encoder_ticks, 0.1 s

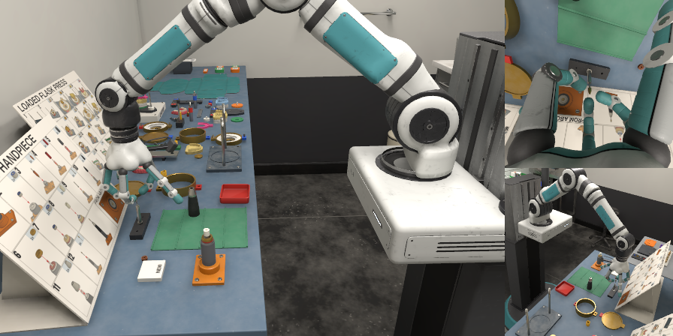R joints 9 42 85 0 54 -60, 664 -95 88, -1 1 -100, 63 78 0, 23, tips 0 -19 133, 113 -36 129, 11 15 132, -12 15 132, -111 -36 131. Torso joints 695. Base. Camera 392 720 558, -1 -90 -44, -100 1 -1
2152,2522,3012,2053,2664,1363,23,0,-19,133,113,-36,129,11,15,132,-12,15,132,-111,-36,131,695,0,0,2048

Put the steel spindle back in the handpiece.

2151,2551,3022,2050,2621,1366,22,0,-19,133,113,-36,129,12,15,132,-11,15,132,-114,-37,128,695,0,0,2048
